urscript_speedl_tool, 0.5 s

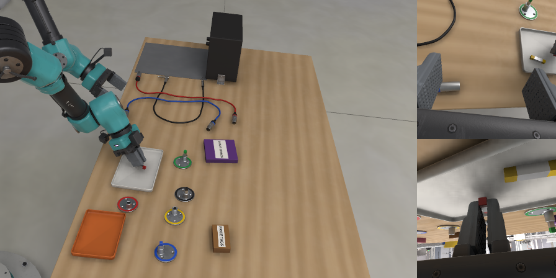R -131 915 1033, 50 84 -23, 37 3 93, 7. L -231 814 1252, 84 51 -18, -19 -5 -98, 94. Camera 949, 6 62 79, 100 -9 0

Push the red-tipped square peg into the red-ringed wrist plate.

speedl(in_tool([-0.028, -0.021, -0.037, 0.35, 0.55, 0.27]), a=5) # right
rq_move(255) # right
speedl(in_tool([0.000, 0.000, 0.000, 0.00, 0.00, 0.00]), a=5) # left
rq_move(0) # left
